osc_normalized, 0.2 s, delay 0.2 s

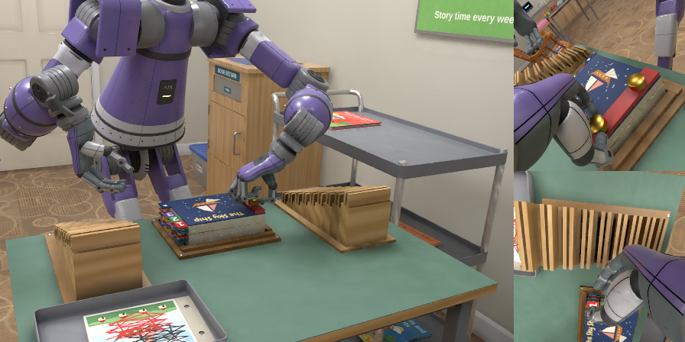R 365 -309 181, 64 65 -42, -30 -30 -91, 28, tips 15 26 125, 21 68 126, 4 69 125, -12 69 121. L 436 -14 74, 0 0 -100, 56 83 0, 18, tips 17 -24 107, 17 -70 107, 7 -44 74, -10 -41 66. Base. Camera 1293 -787 538, -70 64 -31, 66 75 4

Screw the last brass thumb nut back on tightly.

[0.000, 0.000, 0.000, 0.000, 0.000, 0.000, 0.41, 0.000, 0.000, 0.000, 0.000, 0.000, 0.000, 0.000, 0.000, 0.000, 0.000, 0.000, 0.000, 0.000, 0.000, 0.000, 0.000, 0.001, -0.013, 0.74, 0.000, 0.029, 0.001, 0.007, 0.023, -0.001, 0.000, 0.000, 0.000, 0.000, 0.000, 0.000, 0.000, 0.000, 0.000]
